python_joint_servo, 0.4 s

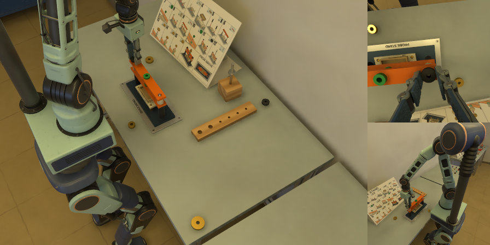R joints -39 11 -6 130 3 39 22, 317 196 166, 0 1 -100, -16 99 1, 29. Torso joints 376. Base. Camera -43 -794 1168, 29 51 -81, 86 -51 -1
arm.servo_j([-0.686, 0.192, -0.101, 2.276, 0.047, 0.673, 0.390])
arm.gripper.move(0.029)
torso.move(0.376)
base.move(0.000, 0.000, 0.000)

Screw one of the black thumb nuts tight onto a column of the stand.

arm.servo_j([-0.809, 0.188, -0.222, 2.287, 0.071, 0.665, 1.281])
arm.gripper.move(0.018)
